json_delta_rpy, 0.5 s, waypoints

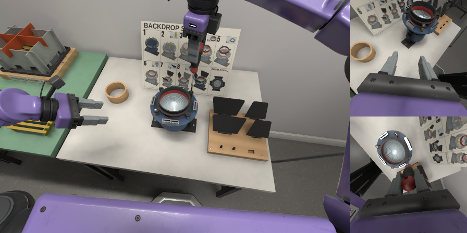R 522 -23 1103, 0 0 -100, 93 -37 0, 32. L 385 269 964, 39 -66 -64, -86 -51 0, 56. Base. Head 4 59. Camera 117 6 1416, 51 4 -86, 8 -100 0

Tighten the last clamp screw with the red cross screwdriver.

{"right": {"position": {"x": 0.7, "y": -0.5, "z": -3.2}, "rotation": {"roll": -0.2, "pitch": 0.4, "yaw": -69.9}, "grip": 0.24}, "left": {"position": {"x": 0.5, "y": -0.1, "z": -0.2}}}
